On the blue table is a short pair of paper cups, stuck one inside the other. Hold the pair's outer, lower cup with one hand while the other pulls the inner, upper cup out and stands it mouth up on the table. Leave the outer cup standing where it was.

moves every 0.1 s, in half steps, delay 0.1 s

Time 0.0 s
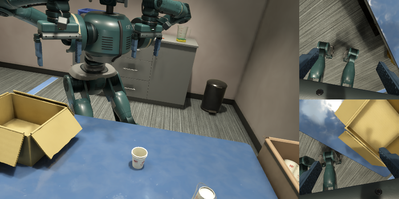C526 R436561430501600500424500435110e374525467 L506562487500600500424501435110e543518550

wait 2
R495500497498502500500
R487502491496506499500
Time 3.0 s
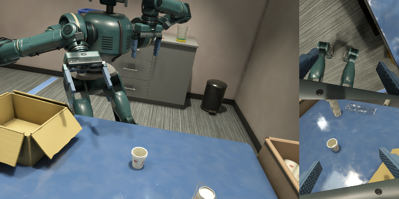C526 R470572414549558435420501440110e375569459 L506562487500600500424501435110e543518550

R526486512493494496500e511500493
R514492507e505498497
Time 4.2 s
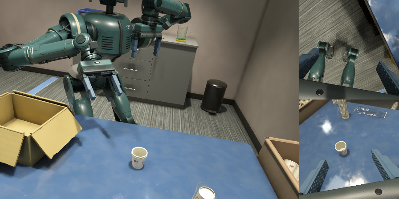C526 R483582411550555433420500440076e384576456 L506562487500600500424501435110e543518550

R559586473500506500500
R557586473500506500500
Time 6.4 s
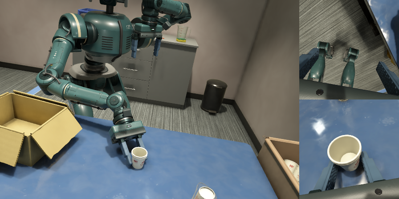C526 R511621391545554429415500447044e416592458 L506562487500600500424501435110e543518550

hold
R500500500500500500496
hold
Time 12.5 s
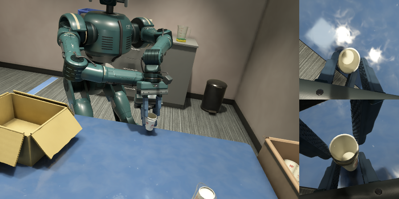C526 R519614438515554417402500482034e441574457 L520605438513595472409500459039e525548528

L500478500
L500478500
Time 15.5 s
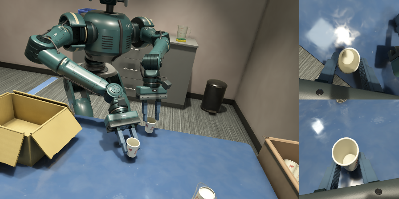C526 R509616394544554429415500447034e416559449 L520612437513595472409500459039e522553527

R519528479e528520503 L498514499
R505524497e509518502 L498510500
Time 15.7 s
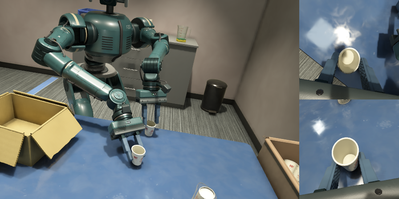C526 R511619391545554429416500446034e419562449 L519614437513595472409500459039e521554526

R502514500e504508501 L502508500
hold
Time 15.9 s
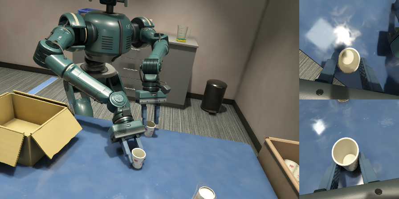C526 R511620391545554429416500446034e419563449 L520615437513595471409500459039e521555526

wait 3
R500504502
R500506502
hold
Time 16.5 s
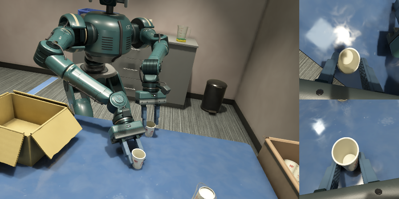C526 R511620391545554429415500447034e419563449 L520615436513595471409500459039e521555526

hold
R500500500500500500500 L500500500
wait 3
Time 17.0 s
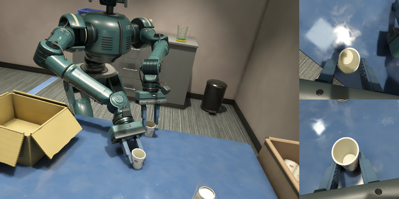C526 R511620391545554429415500447034e419563449 L520615437513595472409500459039e521555526

R500500500 L500498500
hold
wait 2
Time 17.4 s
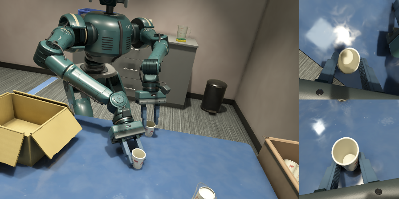C526 R511620391545554429415500447034e419563449 L520614437513595472409500459039e521555526

R500500500500500500526 L500502500500500500521
hold
hold
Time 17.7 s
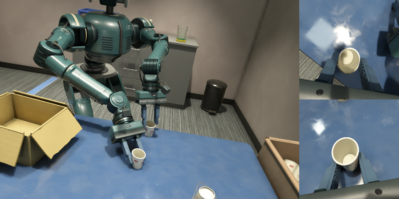C526 R511620391545554429415500447034e419563449 L520615437513595472409500459044e521555526

hold
hold
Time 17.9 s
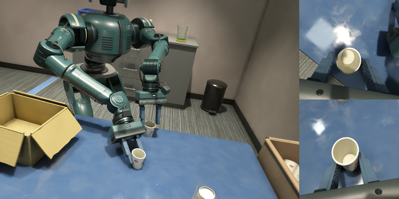C526 R511620391545554429415500447035e419563449 L520615437513595472409500459060e521555526

hold
hold
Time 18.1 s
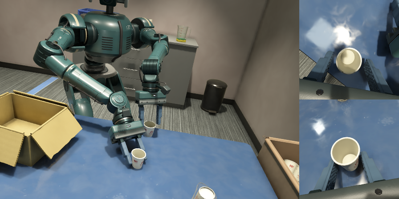C526 R511620391545554429415500447053e419563449 L520615437513595472409500459060e521555526

hold
R500498500 L500498500
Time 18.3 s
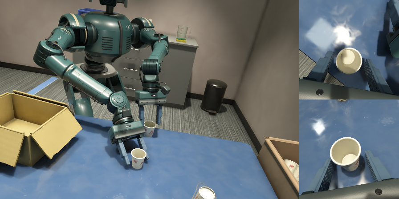C526 R511620391545554429415500447060e419563449 L520615437513595472409500459060e521555526

R497490505 L500488500
R493476512502500501500 L503474503
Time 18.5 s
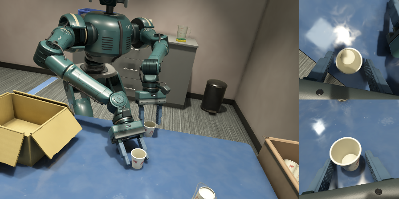C526 R511620391545554429415500447060e418562449 L519614437513595472409500459060e521554526

R485448522 L508452516
R482426534 L514436530
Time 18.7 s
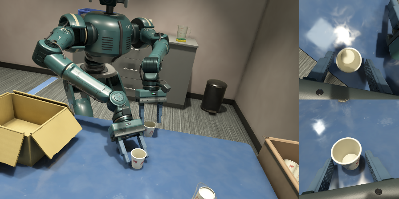C526 R510617393545555429415500447060e416559449 L520611437513595472409500459060e524551528

R478416536 L519428541
R478418534 L520432547
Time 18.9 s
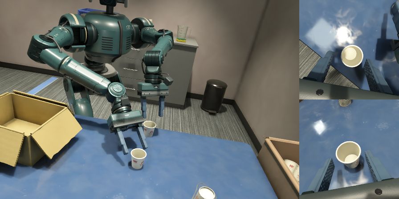C526 R507608397545555429415500447060e411554449 L522603441513595471409500459060e531545531

R480418534 L522434548
R482422534 L521438544
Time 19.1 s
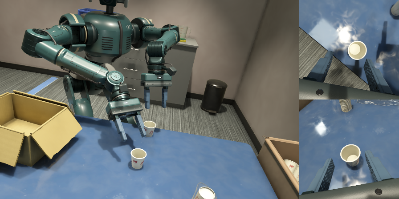C526 R505599401545555429415500447060e407550449 L524596446513595471409500459060e537539536

R484438527 L517452535
R489462515 L510470522
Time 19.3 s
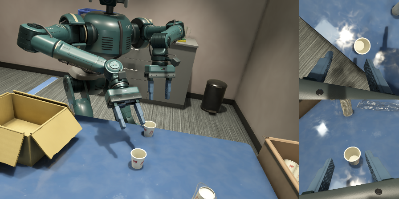C526 R503591404545555429416500446060e403547450 L526589451513595471409500459060e541536539

R495482505 L504486509
L503496503
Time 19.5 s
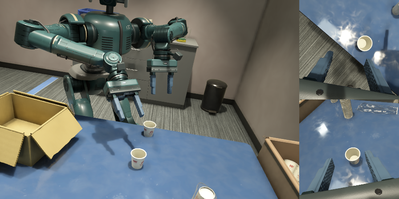C526 R502587406545555429415500447060e403546450 L527587453513595471409500459060e542534540

hold
hold
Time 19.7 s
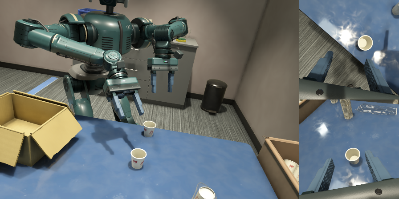C526 R502587406545555429415500447060e402546450 L527586453513595472409500459060e542534540

hold
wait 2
R500498500
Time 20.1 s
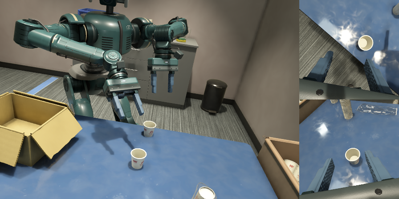C526 R502587406545555429415500447060e403546450 L527587453513595472409500459060e542534540

hold
hold
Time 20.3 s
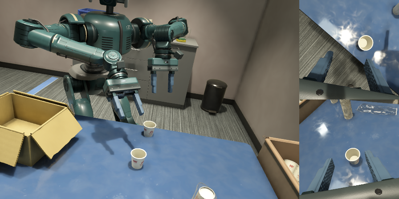C526 R502587406545555429415500447060e403546450 L527587453513595472409500459060e542534540

hold
hold
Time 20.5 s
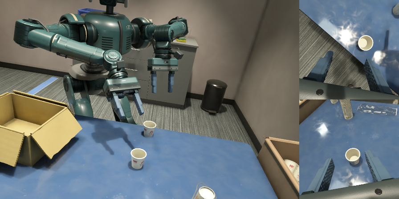C526 R502587406545555429415500447060e403546450 L527587453513595472409500459060e542534540

hold
hold
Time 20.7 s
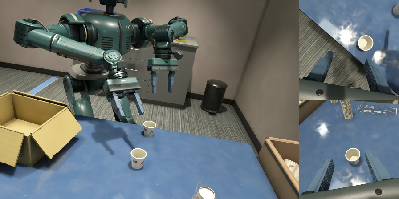C526 R502587406545555429415500447060e403546450 L527587453513595472409500459060e542534540

hold
hold
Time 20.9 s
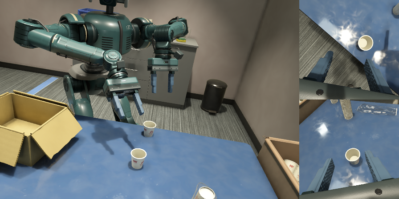C526 R502587406545555429415500447060e403546450 L527587453513595472409500459060e542534540

hold
hold
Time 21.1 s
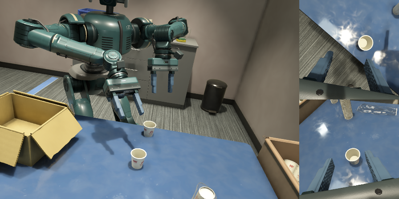C526 R502587406545555429415500447060e403546450 L527587453513595472409500459060e542534540

done
